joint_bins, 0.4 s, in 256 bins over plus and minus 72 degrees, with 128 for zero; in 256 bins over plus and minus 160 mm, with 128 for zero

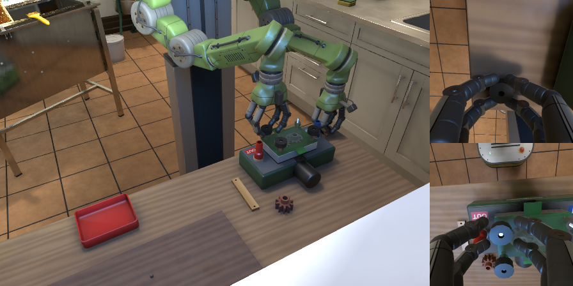R joints -22 -18 71 61 117 151 51, 452 -53 994, 0 -1 -100, 4 100 -1, 34, tips 18 -25 147, 18 25 147, -18 25 147, -18 -25 146. L joints 2 -37 78 52 37 -114 127, 425 212 879, 0 0 -100, 4 -100 0, 7, tips 18 11 145, 18 -11 146, -18 -12 146, -18 12 145. Torso joints 800. Base. Camera 1087 -517 1548, -71 34 -61, 45 89 -3

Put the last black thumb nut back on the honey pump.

128 128 128 128 128 128 128 35 128 136 128 128 119 128 128 120 128 128 136 128 128 128 128 128 128 128 128 0 128 128 128 128 128 127 128 128 128 128 128 128 128 128 128 128
